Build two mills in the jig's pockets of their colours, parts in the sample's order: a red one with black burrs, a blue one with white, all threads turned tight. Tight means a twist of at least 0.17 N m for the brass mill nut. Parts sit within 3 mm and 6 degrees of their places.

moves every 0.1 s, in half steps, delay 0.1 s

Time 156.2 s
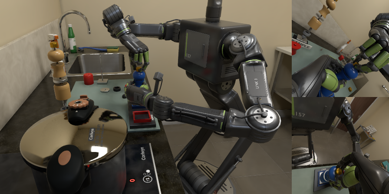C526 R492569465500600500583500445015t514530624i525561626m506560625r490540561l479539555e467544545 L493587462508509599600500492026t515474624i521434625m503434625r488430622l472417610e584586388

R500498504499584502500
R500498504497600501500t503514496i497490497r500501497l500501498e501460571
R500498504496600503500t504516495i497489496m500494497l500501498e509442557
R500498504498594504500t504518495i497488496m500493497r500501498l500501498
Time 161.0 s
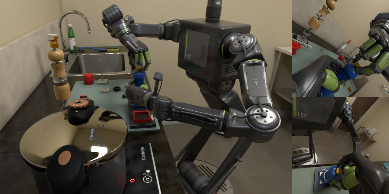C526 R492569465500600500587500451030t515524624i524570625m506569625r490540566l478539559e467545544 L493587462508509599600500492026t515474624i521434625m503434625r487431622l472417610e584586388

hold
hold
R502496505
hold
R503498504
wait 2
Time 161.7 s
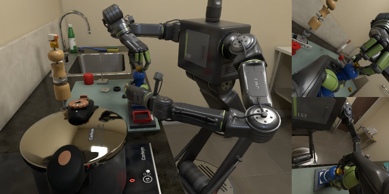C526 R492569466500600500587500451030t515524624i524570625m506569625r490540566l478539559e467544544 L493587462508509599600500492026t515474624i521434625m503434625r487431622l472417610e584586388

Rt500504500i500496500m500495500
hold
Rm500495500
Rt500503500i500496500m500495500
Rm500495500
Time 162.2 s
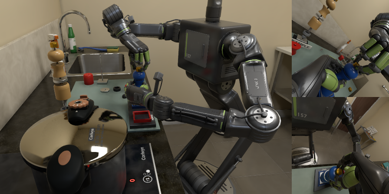C526 R492569466500600500587500451021t515528624i524565625m506564625r490540566l478539559e467544544 L493587462508509599600500492026t515474624i521434625m503434625r487431622l472417610e584586388

Rt500503501i500496501m500501500
Rt500498500i500496500
Ri500495500
Rt500505499i500497499m500496499
Rt500512498i499495498m500493498r500500498l501501498
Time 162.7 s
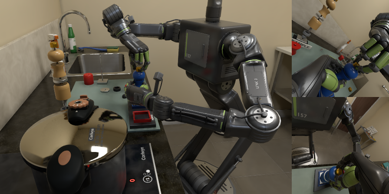C526 R492569466500600500587500451020t515527624i524561626m506564625r490540566l478539559e467544544 L493587463508509599600500492026t515474624i521434625m503434625r487431622l472417610e584586388

Rt501513497i499495498m500493498r500500497
Rt501513497i499493498m500493498r500500497l501500497
R501498503500508500500r500500497l501500498
R501498503499520502500r500500497l500500498
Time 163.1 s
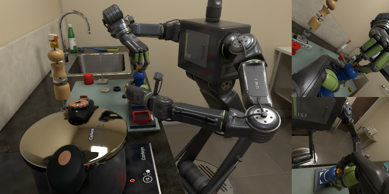C526 R492569466500600500587500451016t515531624i524561625m506562625r490540563l479540557e467545544 L493587463508509599600500492026t515474624i521434625m503434625r487431622l472417610e584586388

R500498504499546502500t501512496r500500497l500500498e497486541
R502498505499580502500
R500498504499598502500t502514496m500492497r500501497l500501498
R500498504496598503500t502516495i498492497m499491496l500501498e507450560
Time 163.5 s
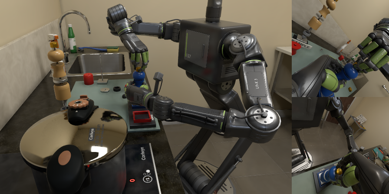C526 R492569466500600501564501423016t515531624i524561625m506562626r490540560l479539554e466541552 L493587462508508599600500492026t515474624i521434625m503434625r487431622l472417610e584587388

R500500504496596503500t502518495i498491497r500501498l500501498
R498498504497592501500t502518494r500501498l500501498
R499498502499592502500e516438495
R499498502499594502500t502515495i498491497m500493497r500501499l500501499
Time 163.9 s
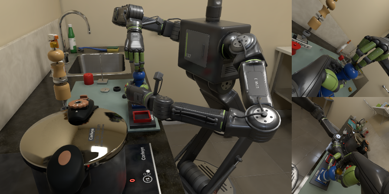C526 R492569466500600500489500401014t515532624i525561625m505561625r490541557l478541551e469526560 L493587463508509599600501492026t515474624i521434625m503434625r487431622l472417610e584586388

R498496504499596502500t502512497i498493498m501494498r499501499
R496496503498600504500t502514495i498492497m501494497r499502499
R497496501498606504500t501513496i498493497e533440416
R499494502496610503500m500495498e548434408
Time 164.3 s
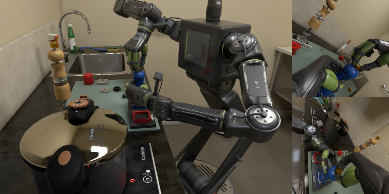C526 R492569466500600500424500434015t516531624i525561625m506561625r490543556l478542551e475514546 L493587463508509599600501492026t515474624i521434625m503434625r487430622l472417610e584586388

R499494502498608504500t501515496i498493498
R499494502499608502500t502517494i498492497m499494497e551464411
R498494504499608502500t502518494m499493496e564456421
R497494505498608504500e568458430 Li500516495m501514494r501506498
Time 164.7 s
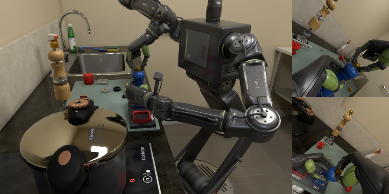C526 R492569466500600500401500511015t515531624i524560625m506561625r490543556l478542551e487504527 L492587463507508599600500492025t515474624i521434625m503434625r487430622l472417610e584586388

R501492503496608503500m500493497e530510434
R501492503497580501500e495542454
R498494504500538500500e491528479 Lr500505499
hold
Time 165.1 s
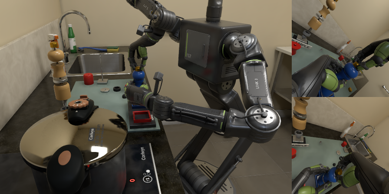C526 R492569466500600500428500569014t513531624i524560625m505561625r490543556l478542551e490507518 L492587462507508599600500492025t515474624i521433625m504434625r488430622l472417610e584586388

Rt505518495
hold
hold
R502494501499486497500t505515495i498493498m500493497
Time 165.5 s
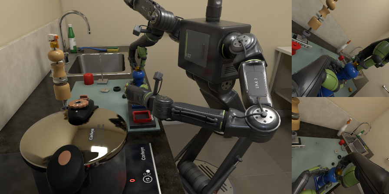C526 R492569466499600500429499570015t513531624i524560625m506561625r490543556l478542551e490507518 L492587463507509599600500493025t515474624i521433625m504434625r487430622l472417610e584586388

R501494503499468497500t502506498i499497499m500497499e504480518
R498494504499436497500t499499500i500501500m500501500e515452540
R500494504502408496500t498498500i500502500m500503500e502458560
R502498505502394496500t499497500i501505500m500505500
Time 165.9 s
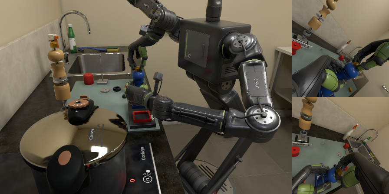C526 R492569465499600500409499541019t514527625i524561625m505562625r490543556l478542551e491500526 L493587463508508599600500492025t515474624i521434625m504434625r487430622l472417610e584586388

R503500504502390496500t500498499i500507500m500507500r500498504l500499503
R504502502503390495500t500499499r500499503
R504502502503390495500i500504500m501503500r500498507l501498505
R506502501502390496500t501500500r500499504l501499503
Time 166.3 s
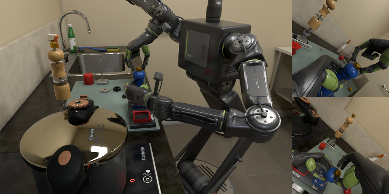C526 R492569466500600501407500462030t514523624i524568625m506569625r490542559l478541554e480505544 L493588463508509599600500492025t515474624i521434625m504434625r487431622l472417610e584586388

R508500502500390496500t501501500i500501500r500500504l500500503
R505500503500396496500r500500502l500500502
R504500502500404496500r500500502
R504498502500410496500r500500502l501500501e480554535
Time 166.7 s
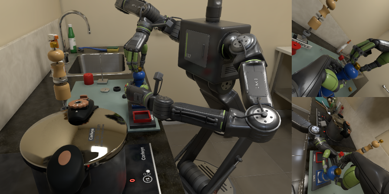C526 R492569466500600501462501408030t515524624i524569625m506569625r490541564l478540557e472519560 L493588463508509599600500492025t515474624i521434625m504434625r487431622l472417610e584586388

R504498500499412497500r500500502l501500501e477564513
R504496500499410497500r500499501e471596487
R504498502501404498500r500499501e474604464
R501500503501400498500l500499501
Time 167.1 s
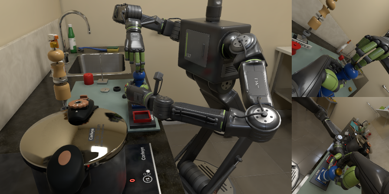C526 R492569466500600501520501402030t515524624i524569625m506569625r490541566l479540559e468532560 L493588463508509599600500492025t515474624i521434625m504433625r487431622l472417610e584586388

R502498501501394498500
R504496502501398498500
R504496502498436499500
hold
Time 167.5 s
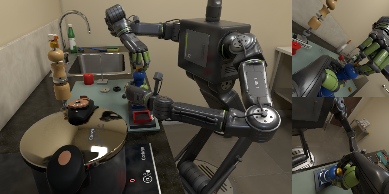C526 R492569466500600501582500443030t515524624i524569625m506569625r490540566l478539559e466544546 L493588463508509599600500492025t515474624i521434625m504434625r487431622l472417610e584586388

hold
hold
hold
hold
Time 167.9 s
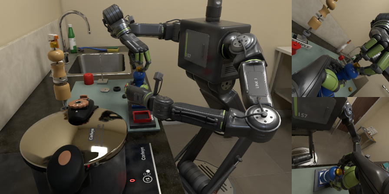C526 R492569466500600500587500451030t515524624i524569625m506569625r490540566l478539559e467544544 L493588463508509599600500492025t515474624i521434625m504434625r487431622l472417610e584586388

hold
hold
hold
Rt500504500i500496500m500495500 Lt502472490m500515493
hold
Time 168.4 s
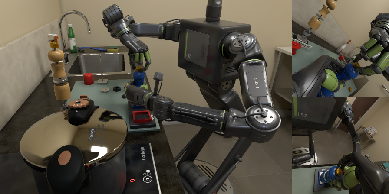C526 R492569466500600500587500451029t515525624i524569625m506569625r490540566l478539559e467544544 L493588463508509599600500492025t515474624i521434625m504434625r487431622l472417610e584586388

Ri500496500m500495500
Rt500503500i500496500m500495500
Ri500496500m500495500
Rt500498500i500496500m499500500
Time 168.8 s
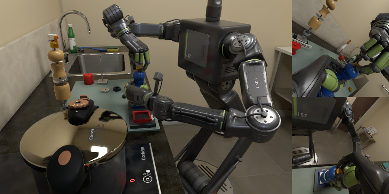C526 R492569466500600500587500451020t515528624i524563625m506563626r490540566l478539559e467544544 L493587463508509599600500492025t515474624i521434625m504434625r487431622l472417610e584586388

Ri500496500m500501499
Rt500500501i499500500m500499499
Rt500507499i499498499m500495499r500500499l501500499
Rt501514497i499495498m500492498r500500497l501500497
Rt501516495i499493498m500491497
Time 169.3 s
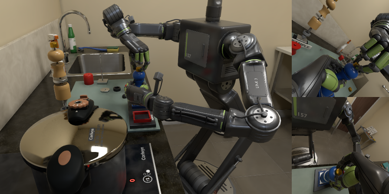C526 R492569466500600500587500451016t515530624i524561625m506561625r490540564l479539557e467544544 L493588463508509599600501492025t515474624i521434625m504434625r487431622l472417610e584586388

Rr500500497l501500497
R501498503500506500500i499493498m499491497r500500497
R501498503500520500500t501515496l501501498
R501498503499546502500r500500497l500501498
R502500505501580503500e497478562
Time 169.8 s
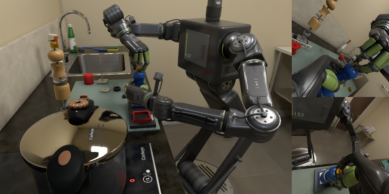C526 R492569465500600500581500441016t515530624i524560625m506561625r490540561l479540555e466544548 L493588462508509599600501492025t515474624i521434625m504434625r487431622l472417610e584586388

R502500505499600502500t502517495i498492498m500490496r500501497l500500498
R500500504496600503500l500501498e509444557
R500500504498594504500r500501498
R500498504499592502500r500501498l500501499
